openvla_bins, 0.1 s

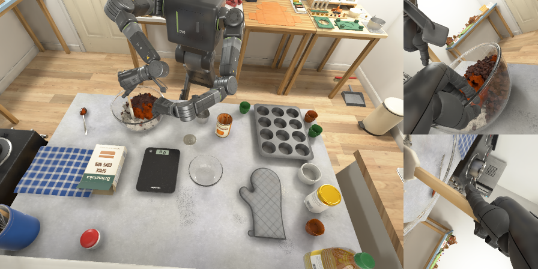R -377 -257 945, -70 -33 64, -64 69 -34, 0, tips 63 98 77, 23 45 61, 5 45 54, -12 41 47, -28 37 45. L -203 -116 1003, -37 31 87, 73 69 6, 0, tips 16 -37 124, 21 -53 125, 2 -48 124, -12 -48 122, -28 -49 109. Base. Camera 865, 4 -57 -82

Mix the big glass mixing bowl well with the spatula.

137 120 114 129 125 131 0 128 128 128 128 128 128 128 128 128 128 128 128 128 128 128 128 128 128 128 128 128 0 128 128 128 128 128 128 128 128 128 128 128 128 128 128 128 128 128 128
